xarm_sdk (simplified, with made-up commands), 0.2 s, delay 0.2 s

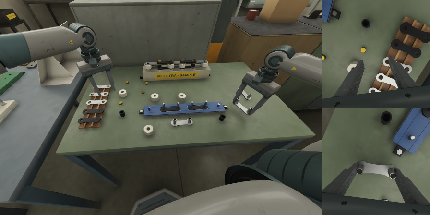R 382 -589 53, 0 0 -100, 99 11 0, 92. L 683 59 109, 0 0 -100, -26 97 0, 63. Camera 128 -31 534, 61 -23 -75, -36 -93 0
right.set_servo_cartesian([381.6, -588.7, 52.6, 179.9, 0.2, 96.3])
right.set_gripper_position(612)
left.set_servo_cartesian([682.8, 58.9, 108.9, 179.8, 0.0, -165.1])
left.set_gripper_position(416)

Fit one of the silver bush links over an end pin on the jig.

right.set_servo_cartesian([420.3, -517.9, 100.7, 180.4, 0.0, 137.9])
right.set_gripper_position(535)
left.set_servo_cartesian([682.9, 59.4, 108.8, 179.7, -0.1, -165.2])
